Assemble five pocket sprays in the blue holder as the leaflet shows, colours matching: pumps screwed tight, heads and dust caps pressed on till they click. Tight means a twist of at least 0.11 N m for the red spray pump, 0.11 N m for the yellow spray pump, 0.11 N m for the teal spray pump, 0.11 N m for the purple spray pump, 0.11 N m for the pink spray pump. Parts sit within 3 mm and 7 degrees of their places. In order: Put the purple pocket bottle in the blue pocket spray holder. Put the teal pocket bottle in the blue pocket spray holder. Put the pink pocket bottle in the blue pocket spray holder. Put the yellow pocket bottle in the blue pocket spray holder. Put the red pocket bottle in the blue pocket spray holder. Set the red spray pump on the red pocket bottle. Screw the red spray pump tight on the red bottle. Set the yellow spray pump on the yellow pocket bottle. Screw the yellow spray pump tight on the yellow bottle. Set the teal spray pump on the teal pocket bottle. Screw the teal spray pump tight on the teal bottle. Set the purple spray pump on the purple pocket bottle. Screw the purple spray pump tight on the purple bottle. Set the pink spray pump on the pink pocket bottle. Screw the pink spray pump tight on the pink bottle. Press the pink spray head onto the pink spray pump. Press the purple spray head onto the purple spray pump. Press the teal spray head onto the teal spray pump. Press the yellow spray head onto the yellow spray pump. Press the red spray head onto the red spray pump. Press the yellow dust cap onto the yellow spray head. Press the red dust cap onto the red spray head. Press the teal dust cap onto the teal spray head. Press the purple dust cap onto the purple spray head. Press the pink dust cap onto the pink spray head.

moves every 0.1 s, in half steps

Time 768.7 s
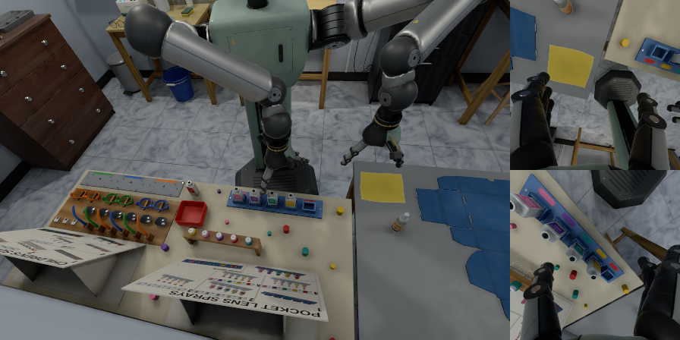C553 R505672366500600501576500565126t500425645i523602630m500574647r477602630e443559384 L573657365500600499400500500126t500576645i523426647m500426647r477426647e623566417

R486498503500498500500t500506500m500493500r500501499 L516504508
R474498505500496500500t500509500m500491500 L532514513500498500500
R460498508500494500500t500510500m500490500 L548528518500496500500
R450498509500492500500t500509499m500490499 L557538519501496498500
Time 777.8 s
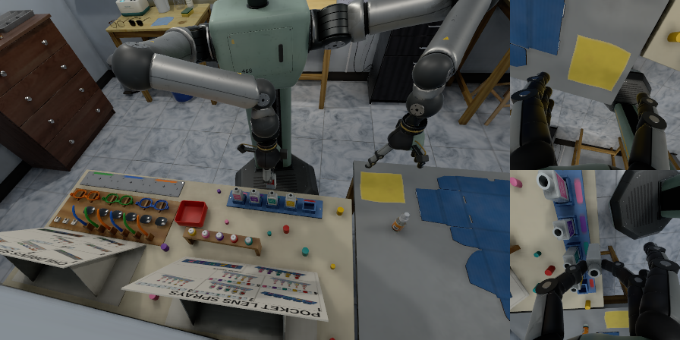C553 R500676370500600501522500598017t500481644i523578645m500515646r477578645e431573378 L596671371500600499400500496126t500576645i523426647m500426647r477426647e635580430

R599502474501498498500
R596504468e599510500
R588506458498498499500
R578508450
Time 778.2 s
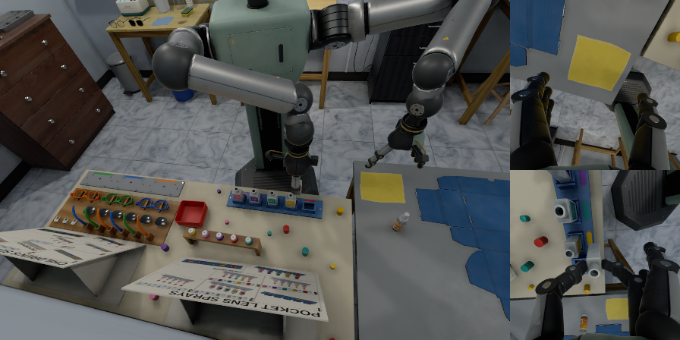C553 R521678362499600501520499598017t500481644i523578645m500515646r477578645e452576377 L596671371500600499400500496126t500576645i523426647m500426647r477426647e635580430

R556508448
R536508450
R516506463
R505502477
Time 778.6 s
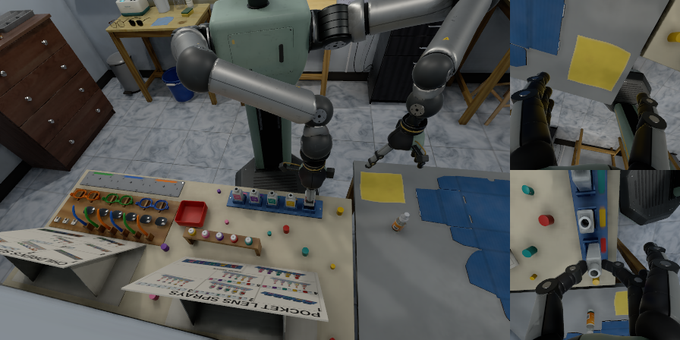C553 R528680353500600501520499598017t500481644i523578645m500515646r477578645e463579379 L596671371500600499400500496126t500576645i523426647m500426647r477426647e635580430

R497500489
R497498498
hold
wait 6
R496500502
